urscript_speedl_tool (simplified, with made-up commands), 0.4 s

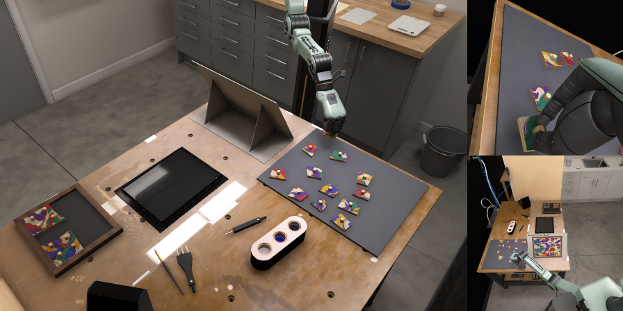R 382 955 1136, 0 100 -1, 32 -1 -95, 1, tips 19 40 149, 22 69 150, 8 53 86, -13 48 77. Base. Camera 1027, 0 69 72, 100 0 0

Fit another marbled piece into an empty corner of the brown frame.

speedl(in_tool([-0.077, -0.071, -0.048, 0.00, 0.00, 0.18]), a=5)
rq_move(255)
set_thumb([0.000, 0.000, 0.000])
set_index([0.000, 0.000, 0.000])
set_middle([0.000, 0.000, 0.000])
set_ring([0.000, 0.000, 0.000])
set_base([0.000, 0.000, 0.000])
